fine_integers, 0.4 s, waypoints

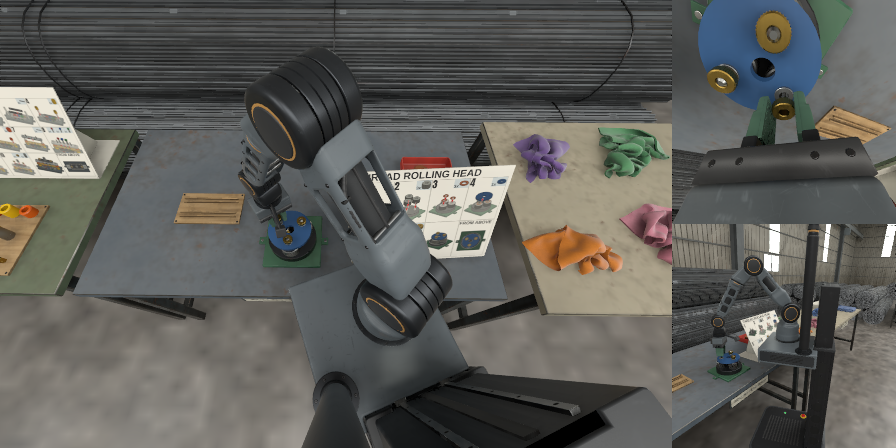R 405 180 128, 0 0 -100, -24 97 0, 25. Base. Head -20 63. Camera 0 145 800, 43 -16 -89, -34 -94 0
40489,17952,12766,3726,-31171,-9,2547,0,0,0,-3510,10948

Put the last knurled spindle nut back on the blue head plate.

40497,17927,11664,3445,-31213,-16,0,-12,1,-3,-3496,10921
